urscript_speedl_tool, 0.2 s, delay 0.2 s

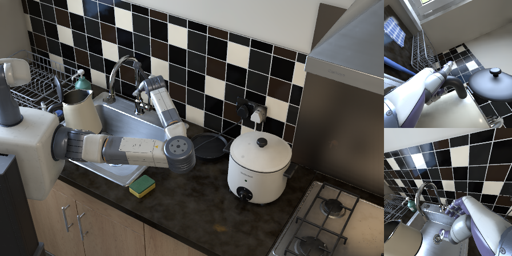R -193 1125 1670, -62 71 35, 49 0 87, 40, tips 15 19 124, 21 74 125, 4 75 125, -12 75 122, -28 77 109. L -546 1278 1738, 62 -28 73, 75 -5 -65, 0, tips 65 -95 80, 22 -35 67, 5 -35 57, -12 -34 55, -29 -44 67. Base. Camera 1479, 1 62 79, 100 -2 0

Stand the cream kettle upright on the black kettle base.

speedl(in_tool([0.000, 0.000, 0.000, 0.00, 0.00, 0.00]), a=5) # right
rq_move(147) # right
set_thumb([0.000, 0.000, 0.000]) # right
set_index([0.000, 0.000, 0.000]) # right
set_middle([0.000, 0.000, 0.000]) # right
set_ring([0.000, 0.000, 0.000]) # right
set_little([0.000, 0.000, 0.000]) # right
speedl(in_tool([0.000, 0.000, 0.000, 0.00, 0.00, 0.00]), a=5) # left
rq_move(255) # left
set_thumb([0.000, 0.000, 0.000]) # left
set_index([0.000, 0.000, 0.000]) # left
set_middle([0.000, 0.000, 0.000]) # left
set_ring([0.000, 0.000, 0.000]) # left
set_little([0.000, 0.000, 0.000]) # left
set_base([-0.021, -0.047, -0.17])
